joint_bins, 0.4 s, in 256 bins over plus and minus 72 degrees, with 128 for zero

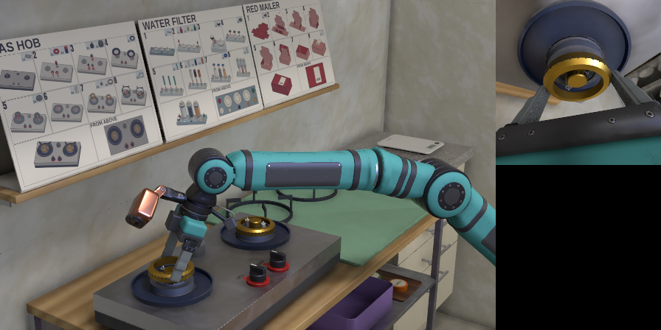R joints -47 42 43 0 71 0, 793 776 137, 28 30 -91, -73 69 0, 99. Camera -75 1906 831, 49 -81 -31, -86 -51 0

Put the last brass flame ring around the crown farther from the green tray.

128 128 128 128 128 128 206
